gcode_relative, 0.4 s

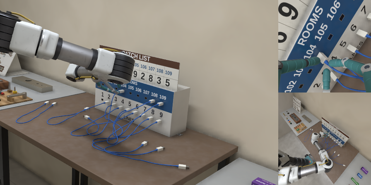R 691 -38 164, 80 1 -60, -60 -1 -80, 19, tips 0 -17 199, 9 11 201, -11 11 201. Base. Camera -512 -1253 646, 72 64 -28, 68 -73 7

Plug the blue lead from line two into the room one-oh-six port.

G91 G1 X-15.2 Y63.4 Z4.0 A-0.3 B2.0 C4.0 S32.8
M100 (thumb) 0.0 -5.3 0.0
M100 (index) 9.3 0.9 -0.9
M100 (middle) -6.4 0.1 -1.6
